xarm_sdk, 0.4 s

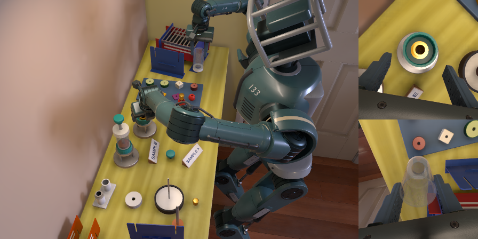R 275 -364 190, 0 1 -100, 99 -17 0, 46. L 490 -59 115, 19 -39 -90, -92 -38 -4, 78. Base. Camera 343 827 1075, 1 -67 -74, -100 -1 0
right.set_servo_cartesian([275.0, -364.3, 190.1, -179.9, -0.3, 80.4])
right.set_gripper_position(356)
left.set_servo_cartesian([490.4, -58.9, 114.5, -177.7, -25.5, -68.6])
left.set_gripper_position(602)
base.move(0.0, 0.0, 0.0)

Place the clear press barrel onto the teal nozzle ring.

right.set_servo_cartesian([333.7, -291.3, 191.5, -180.0, -0.4, 80.9])
right.set_gripper_position(311)
left.set_servo_cartesian([483.5, -42.5, 121.6, -177.4, -41.6, -67.7])
base.move(-0.2, 0.3, 0.0)
